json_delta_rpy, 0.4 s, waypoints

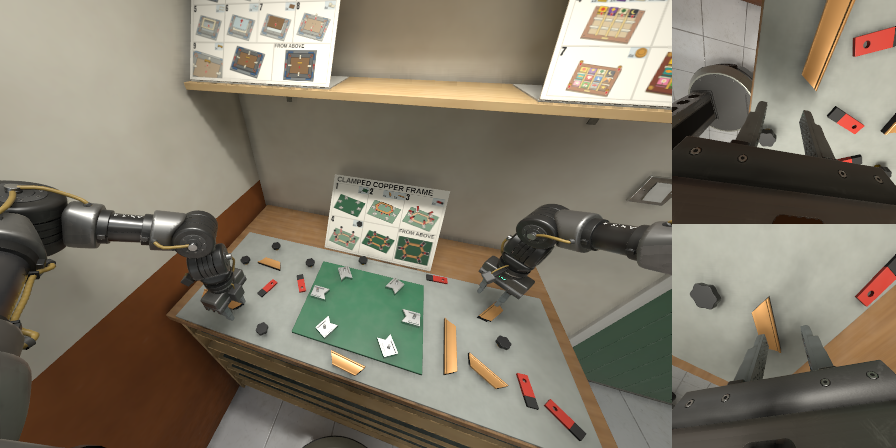R 558 -421 78, 0 0 -100, 76 65 0, 44. L 441 331 79, 0 0 -100, 98 -19 0, 44. Base. Camera 134 5 690, 76 8 -65, 10 -99 0

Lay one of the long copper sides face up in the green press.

{"right": {"position": {"x": 0.4, "y": 2.3, "z": 1.1}, "rotation": {"roll": -0.2, "pitch": 0.0, "yaw": 0.0}}, "left": {"position": {"x": 0.2, "y": 2.7, "z": -0.6}, "rotation": {"roll": -0.2, "pitch": 0.0, "yaw": 0.0}}, "base": {"forward": 0.0, "left": 0.0, "turn_left": 3.4}}
